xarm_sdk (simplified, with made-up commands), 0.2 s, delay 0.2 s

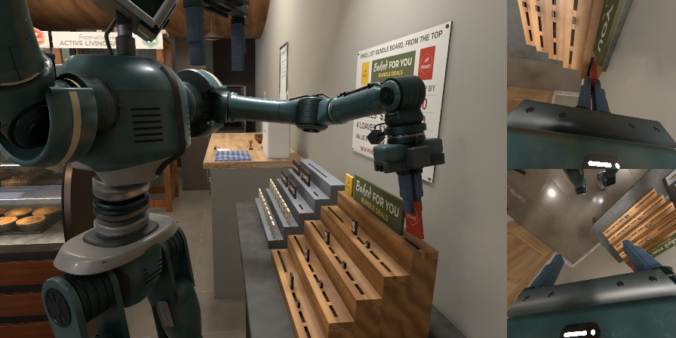R 301 -81 1343, 0 0 -100, 0 100 0, 110. L 596 116 1087, 18 -3 -98, 85 50 14, 5. Base. Camera 571 -542 1288, -41 89 -22, 91 42 0
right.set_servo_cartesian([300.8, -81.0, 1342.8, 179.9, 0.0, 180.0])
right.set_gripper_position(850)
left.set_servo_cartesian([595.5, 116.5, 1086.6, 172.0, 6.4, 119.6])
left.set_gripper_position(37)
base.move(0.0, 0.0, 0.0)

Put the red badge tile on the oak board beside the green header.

right.set_servo_cartesian([301.1, -81.1, 1342.8, 179.9, 0.0, 180.0])
left.set_servo_cartesian([595.6, 117.8, 1075.8, 172.0, 6.4, 119.1])
left.set_gripper_position(0)
